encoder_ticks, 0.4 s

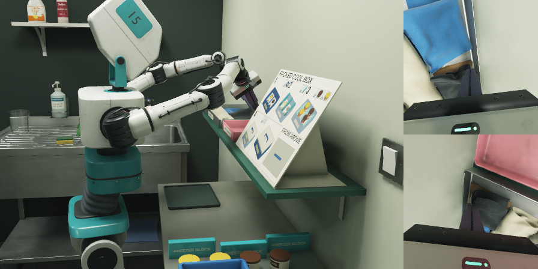R joints 107 -3 -84 51 -97 64 -32, 673 119 399, 58 38 -72, -81 14 -58, 3. L joints 115 35 -98 63 -74 68 -75, 691 207 394, 52 -29 -80, 80 -15 58, 2. Torso joints 407. Base. Camera -73 -1373 673, 31 92 -24, 95 -31 1
3266,2017,1098,2625,942,2782,1687,3,3353,2443,932,2760,1202,2822,1190,2,407,0,0,2048

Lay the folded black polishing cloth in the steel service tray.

3254,2010,1099,2600,945,2773,1667,1,3340,2428,932,2733,1203,2820,1175,1,407,0,0,2048
